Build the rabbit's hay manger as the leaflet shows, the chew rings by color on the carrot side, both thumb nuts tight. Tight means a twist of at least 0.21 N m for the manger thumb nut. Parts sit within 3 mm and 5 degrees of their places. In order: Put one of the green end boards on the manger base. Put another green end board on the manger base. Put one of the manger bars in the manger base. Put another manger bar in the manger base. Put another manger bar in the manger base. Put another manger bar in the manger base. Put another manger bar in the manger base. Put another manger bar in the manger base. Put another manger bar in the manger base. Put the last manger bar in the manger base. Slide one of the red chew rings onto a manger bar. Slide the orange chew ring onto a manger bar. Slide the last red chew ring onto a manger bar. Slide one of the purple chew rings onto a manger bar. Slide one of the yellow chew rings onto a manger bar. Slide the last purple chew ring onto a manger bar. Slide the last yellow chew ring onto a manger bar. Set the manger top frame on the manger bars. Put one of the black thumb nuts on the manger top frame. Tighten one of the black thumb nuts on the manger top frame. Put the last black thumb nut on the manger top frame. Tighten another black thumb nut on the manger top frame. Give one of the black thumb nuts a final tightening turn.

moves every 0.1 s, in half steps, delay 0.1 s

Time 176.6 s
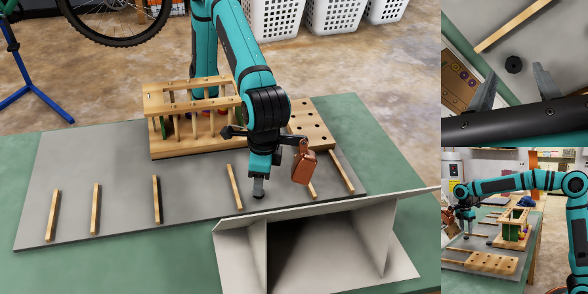C544 R520675395500600500517500598054

hold
hold
hold
R500518503
R500538503
R500552503
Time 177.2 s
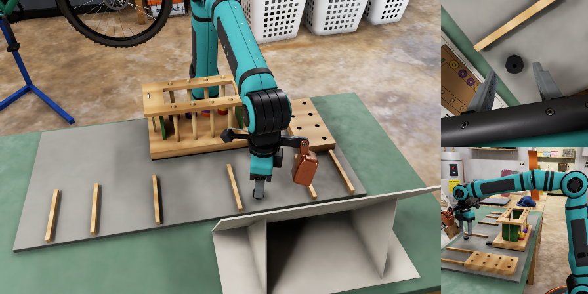C544 R521677395500600500514500599054

R500550503
R498534501
hold
hold
hold
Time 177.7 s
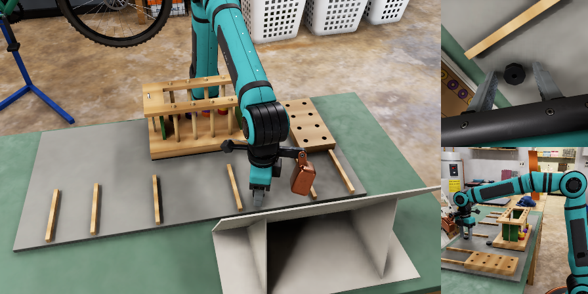C544 R521684395500600500514500599054

hold
R500498503499500498460
R500498503499500498460
R500498503499500498460
R498498501500500500471
R498492501
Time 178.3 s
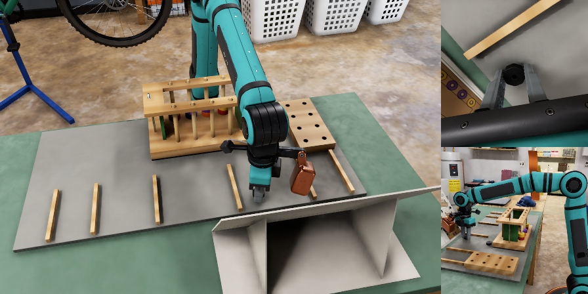C544 R521685395501600500514500599029

R497468502
R493436508500496500500
R475396523500488500500
R452366543500476500500
R427350563500464500500
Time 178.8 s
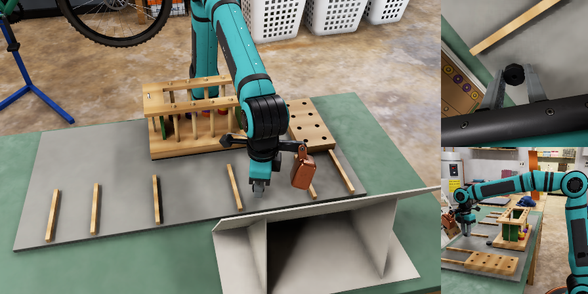C544 R520680395500600500513500599029

R409348579500456500500
R397352590500450500500
R389360596501446502500
R382372603501442502500
R376390608501438502500
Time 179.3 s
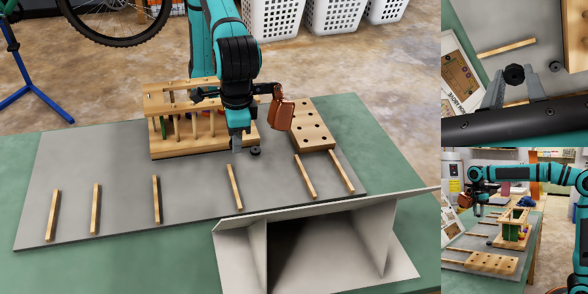C544 R504651409501600500485501599029

R371424611501436502500
R368458614501436502500
R361490619501432502500
R356508625501430502500
R354518626500428503500
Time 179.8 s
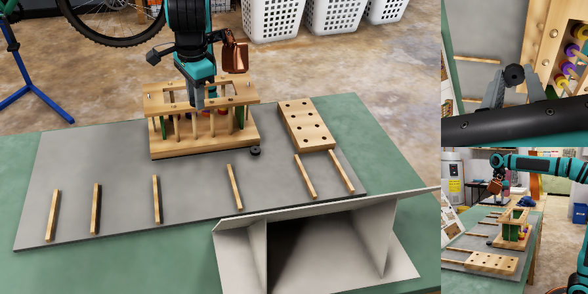C544 R480637429501600500446501584029

R359522623500430503500
R382520603501442504500
R410516580502454503500
R443510551502472503500
hold
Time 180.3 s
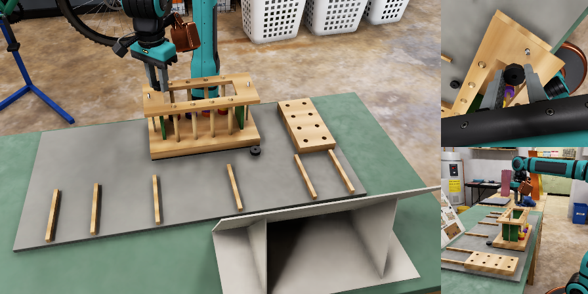C544 R456640450501600500416501555029

hold
hold
hold
hold
R493500490
R487504479
